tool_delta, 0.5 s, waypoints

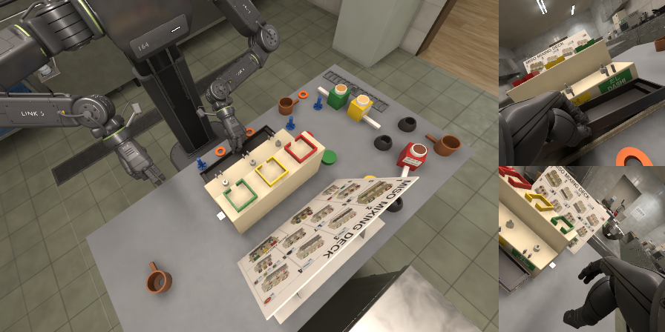R -316 549 294, 0 100 0, 62 0 -78, 54, tips 13 6 105, 20 73 105, 5 73 105, -8 34 56, -18 33 50. L -125 705 451, -4 92 -38, -61 28 74, 0, tips 13 -33 104, 20 -42 106, 5 -43 105, -9 -36 47, -18 -35 43. Base. Camera 750, -9 88 47, 99 10 0

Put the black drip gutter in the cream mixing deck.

R500500500500500500501t500500500i500500500m500500500r500500500l500500500 L494495501493505492500t508467479i493521489m499513492r500501500l500500500 B500500500
